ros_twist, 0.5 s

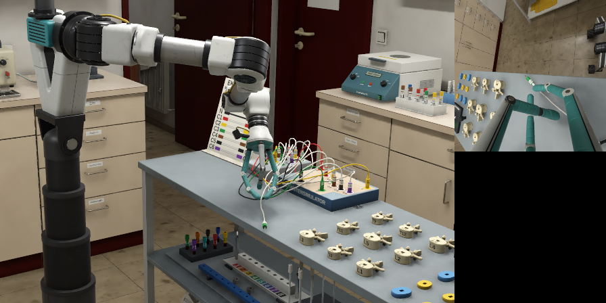R 420 -407 75, -33 -51 -80, 43 67 -61, 40, tips 0 53 154, 11 6 199, -11 7 200. Base. Camera -837 -1829 763, 60 75 -28, 79 -62 2

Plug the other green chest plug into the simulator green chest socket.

twist: {linear: {x: -0.009, y: -0.012, z: -0.034}, angular: {x: 0.00, y: 0.00, z: 0.00}}
gripper: {position: 0.040}
thumb: {thumb_x: 0.000, thumb_y: 0.000, thumb_z: 0.000}
index: {index_x: 0.000, index_y: 0.000, index_z: 0.000}
middle: {middle_x: 0.000, middle_y: 0.000, middle_z: 0.000}
cmd_vel: {linear: {x: 0.000, y: 0.000}, angular: {z: 0.000}}
